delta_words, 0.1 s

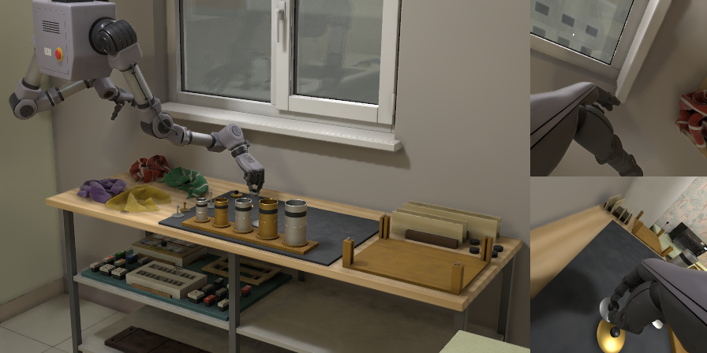R -35 889 2831, 0 100 0, 78 0 -63, 5, tips 14 31 124, 21 57 125, 5 45 63, -12 43 55, -28 40 51. L -594 685 3263, -21 81 56, -65 31 -69, 96, tips 15 12 123, 26 -105 124, 5 -106 125, -16 -106 122, -40 -102 103. Base. Camera 970, 0 28 96, 100 -1 0

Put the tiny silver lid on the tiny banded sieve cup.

R right 1 close 5t504513496i499487495m500499501r500500500l500500500 L right 1 B490517500
